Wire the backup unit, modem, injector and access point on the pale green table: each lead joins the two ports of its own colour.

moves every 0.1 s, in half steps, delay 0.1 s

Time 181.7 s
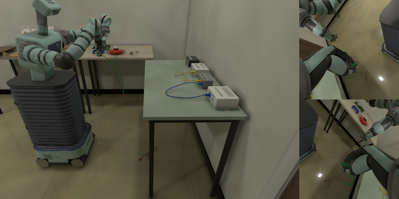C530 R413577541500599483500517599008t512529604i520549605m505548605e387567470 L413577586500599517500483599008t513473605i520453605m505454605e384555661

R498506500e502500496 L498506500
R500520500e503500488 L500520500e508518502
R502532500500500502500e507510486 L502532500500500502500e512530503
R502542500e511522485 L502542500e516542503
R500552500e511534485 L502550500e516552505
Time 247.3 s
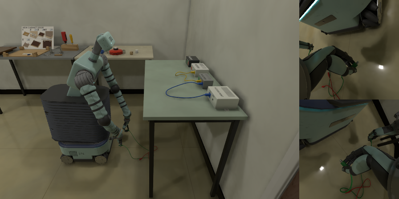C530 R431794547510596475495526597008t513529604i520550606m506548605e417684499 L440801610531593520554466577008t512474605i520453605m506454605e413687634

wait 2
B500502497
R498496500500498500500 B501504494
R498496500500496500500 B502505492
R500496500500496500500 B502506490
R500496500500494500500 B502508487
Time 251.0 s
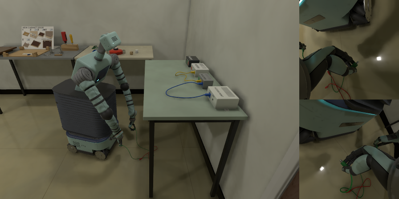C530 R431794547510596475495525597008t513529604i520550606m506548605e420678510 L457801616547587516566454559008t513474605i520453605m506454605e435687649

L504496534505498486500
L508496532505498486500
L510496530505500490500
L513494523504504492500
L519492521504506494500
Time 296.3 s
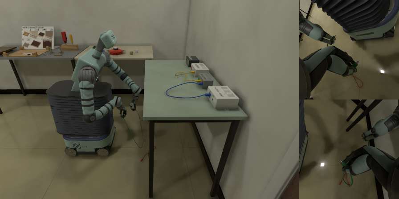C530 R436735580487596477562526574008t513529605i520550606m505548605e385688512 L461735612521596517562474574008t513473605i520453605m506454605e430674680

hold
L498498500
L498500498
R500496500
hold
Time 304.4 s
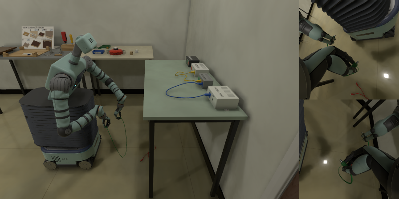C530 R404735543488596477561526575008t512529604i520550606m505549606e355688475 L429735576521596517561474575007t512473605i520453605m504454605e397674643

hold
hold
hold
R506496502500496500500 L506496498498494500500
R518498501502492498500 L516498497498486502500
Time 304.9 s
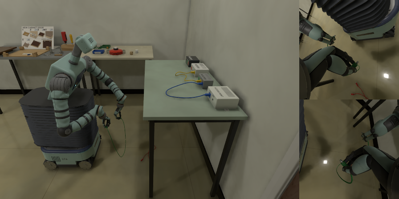C530 R404735543488596477561526575008t512529604i520550606m505549606e355688475 L429735576520596517561474575007t512473605i520453605m504454605e397674643

R534500502504486498500 L528500494496476504500
R546500503504480498500 L538502492492466504500
R556500505506476496500 L546502491490458503500
R562500505506474496500 L552502491488454503500
R564500504506472498500 L550502491488456503500
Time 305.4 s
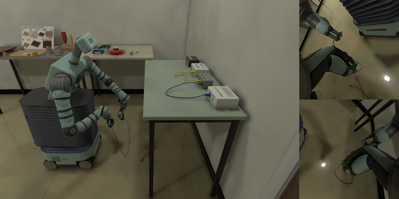C530 R415735544493597478549522584008t512529604i520550606m505549606e367686473 L437736574513598516540480589007t512473605i520453605m504454605e397674641

R564500506508472498500 L544502492490460501500
R564500504508472498500 L534500494492468500500
R564500504508472498500 L522498497494478500500
R564500504508474498500 L512500497496488498500i499505498m501507497
R562500505506474498500 L504504500498494498500
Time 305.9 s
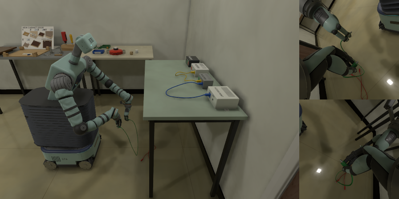C530 R433737546500599484525516596008t512529604i520550606m505549606e385681473 L448737572505599511509489599007t512473605i520453605m504454605e398675638

R552500505506476498500 L498508500
R542498504506482498500 L496512500
R526498503504488498500 L494518500
R510500501 L492524500
R500504500 L492526498
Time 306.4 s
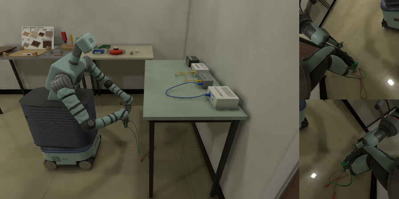C530 R447737547504599489506510599008t512529604i520550606m505549606e397676477 L448741572506599510506490599007t512473605i520453605m506454605e396677637

R496510500 L492524500
R492520500 L492518500
R492528500 L492514500
R492530498 L488512501
R490528501 L482512501
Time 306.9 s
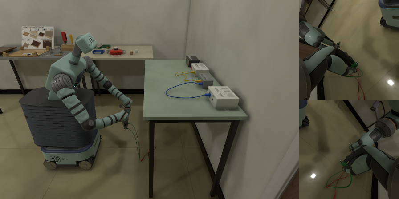C530 R446743547504599490506510599008t512529604i520550606m505549606e396677479 L446748572506599510506490599007t512473605i520453605m506454605e395678634

R492522500 L474514501
R492516500 L468518502t501487496
R486514501 L464522502
R476514501 L462522502
R466518502 L462522502
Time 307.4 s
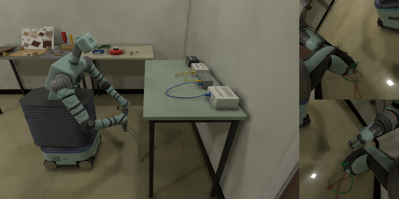C530 R444750547505599490506510599008t512529604i520550606m505549606e394679481 L439754573506599510506490599008t512474605i520453605m506454605e389681635

R460522502 L462524502
R456526502 L462524502
R456526502 L462522502
R456528502 L464522502
R456528502 L464522502
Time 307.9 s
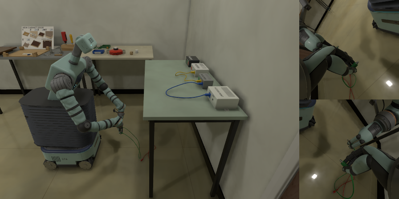C530 R433757548505599489506510599008t512529604i520550606m505549606e386683480 L429761573506599510506490599008t513474605i520453605m506454605e382684637

R458526502 L466522502
R460524502 L468524500
R464526502 L468526500
R464528502 L466528502
R462530500 L466528502
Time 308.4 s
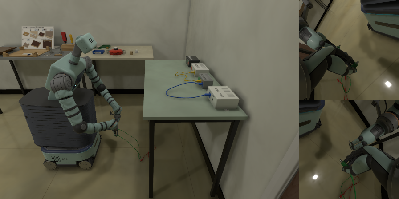C530 R422765549505599490506510599008t512529604i520550606m505549606e379686481 L420769574506599510506490599008t513474605i520453605m506454605e376686636

R460532500 L464528502
R460532502 L464528502t502487496i499503499m499508496
R462532502 L466528502
R460532502t502511496m500493497 L468528502
R460532502 L470526502
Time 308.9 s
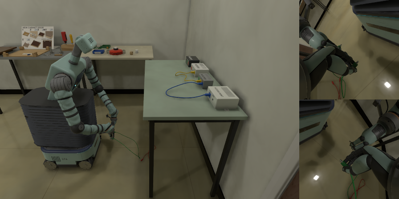C530 R412775549505599490506510599008t512529604i520550606m505549606e373688484 L410778574506599510506490599008t514473605i520453605m506454605e371688634

R466530502 L472524502
R468528502 L474524501500500498500
R470528502500498498500 L476526501500500496500
R472528502500498496500 L476526499500500496500
R474528501500500496500 L476526499500500496500
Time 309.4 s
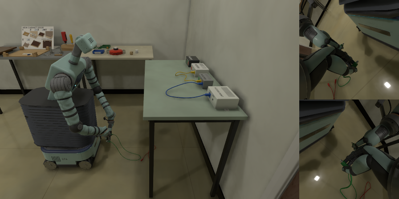C530 R402784550505599489505510599008t513529604i520550606m505549606e369689488 L403786575507599510506490599008t514473605i520452605m507454605e368689631

R474530501500500496500 L476526501
R474530501500500496500 L478522501500500496500
R478526501500500496500 L482520501
R484516501 L486514501t499487496m498507496
R490508501 L490506501500500498500
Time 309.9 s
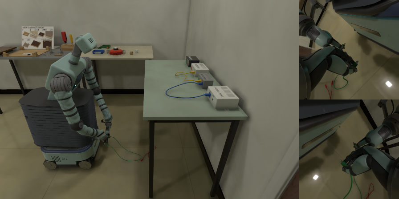C530 R396793550509599489506510599008t513529604i520550606m505549606e368690494 L397794575510599510505490599008t514473605i520452605m507454605e366690626

R494502500500500498500 L494502500
hold
hold
hold
Rt500511497
hold
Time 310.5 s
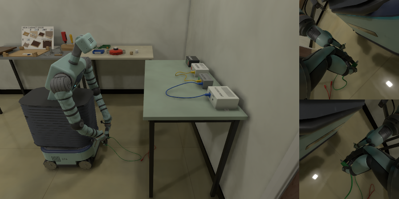C530 R395795550510599489506510599008t513529604i520550606m505549606e368690495 L396795575511599510505490599007t514473605i520452605m505455605e366690625

L500494500
hold
Lt498487496
hold
hold
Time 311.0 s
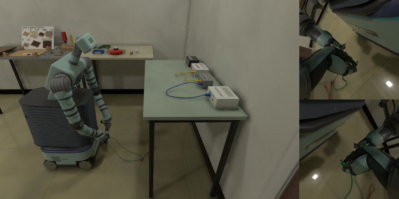C530 R395795550510599489506510599008t512529605i520550606m505549606e368690495 L396795575511599510505490599008t513473605i520452605m505455605e366690625

hold
hold
R504488500500500502500 L504490500
R510480499 L512480499500500502500
R518468499500500504500 L520468499500500504500
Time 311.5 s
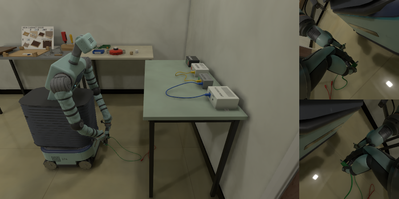C530 R395794550509599489506510599008t512529605i520550606m505549606e368690495 L397794575511599510505490599008t513473605i520452605m505454605e366690626

R528458498500500504500 L528458498500500504500
R532454498500500504500 L532454498502500504500
R530456498500500504500 L530456498502500506500
R522466497500500504500 L522468501
R514478499 L512480499
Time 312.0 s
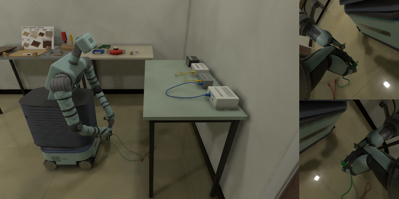C530 R403784550505599489505510599008t512529605i520550606m505549606e369689488 L404784575506599511506489599008t513473605i520452605m505454605e368689632

R512482499e500500500 L512482499
R516480499e502500500 L516480499
R526472499 L526472499
R536462498 L538462498
R542456498 L544454498
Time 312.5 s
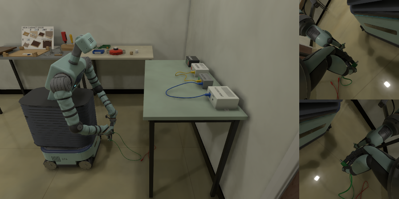C530 R408778549504599490505510599008t512529605i520550606m505549606e370689485 L410778574506599511506489599008t513473605i520452605m505454605e370688634

R546454497 L546452497
R548452499 L546454497
R544456498 L544454498
R536462498 L534462498
R526470499 L526472497
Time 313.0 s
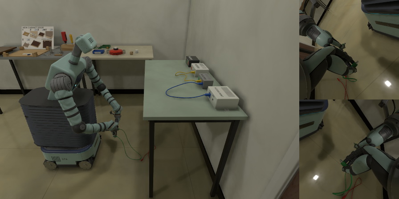C530 R421766549504599489505510599008t512529605i520550606m505549606e377686482 L422766574506599511506489599008t513473605i520452605m505454605e378685637

R516482499 L516482499
R512488499 L512486499
R518482499 L518482499
R528474498 L530476498
R540468498 L542468498
